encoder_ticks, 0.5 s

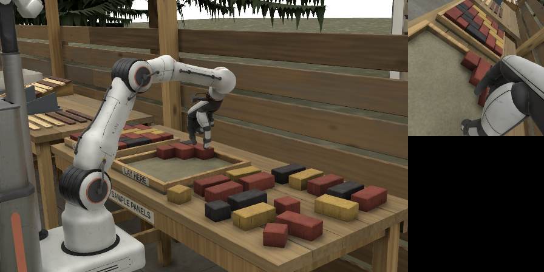R joints -11 27 77 15 83 -112, 642 249 112, 0 0 -100, 5 100 0, 38, tips 21 25 177, 21 107 178, 9 62 105, -14 57 94, -30 56 84. Torso joints 352. Base. Camera -466 -1337 630, 56 79 -25, 81 -59 -3
1926,2360,2925,2217,2993,773,38,21,25,177,21,107,178,9,62,105,-14,57,94,-30,56,84,352,0,0,2048

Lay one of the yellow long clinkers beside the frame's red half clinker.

2058,2369,2916,2184,3070,665,38,21,26,176,21,107,178,9,62,106,-14,57,94,-30,56,84,352,0,0,2048
